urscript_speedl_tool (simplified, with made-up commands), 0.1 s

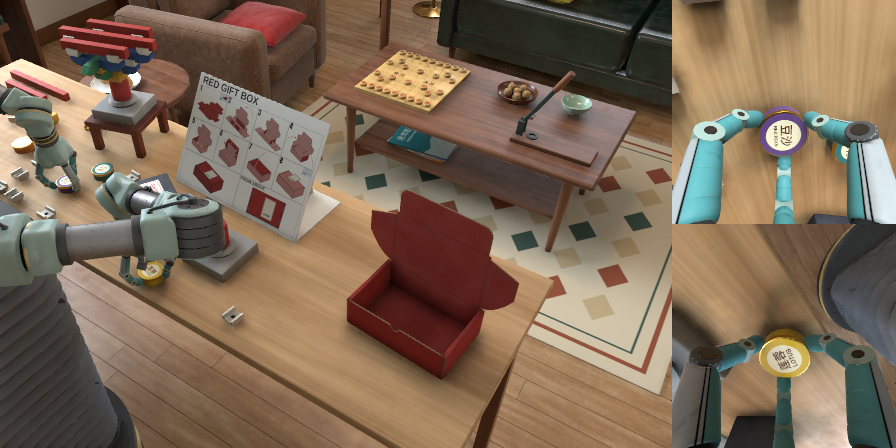R -423 1044 1003, 6 100 7, -98 4 19, 52, tips 0 -34 146, 30 17 146, -29 17 146. L -721 1045 1337, 1 99 15, 19 -15 97, 52, tips 0 33 146, 30 -18 146, -30 -17 146. Base. Camera 1806, 0 67 74, 100 0 0

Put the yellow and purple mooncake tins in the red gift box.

right: speedl(in_tool([-0.004, -0.002, -0.072, 0.00, 0.00, 0.00]), a=5)
right: rq_move(188)
right: set_thumb([0.000, 0.000, 0.000])
right: set_index([0.000, 0.000, 0.000])
right: set_middle([0.000, 0.000, 0.000])
left: speedl(in_tool([0.003, 0.009, -0.072, 0.00, 0.00, 0.00]), a=5)
left: rq_move(187)
left: set_thumb([0.000, 0.000, 0.000])
left: set_index([0.000, 0.000, 0.000])
left: set_middle([0.000, 0.000, 0.000])
set_base([0.000, 0.000, 0.00])
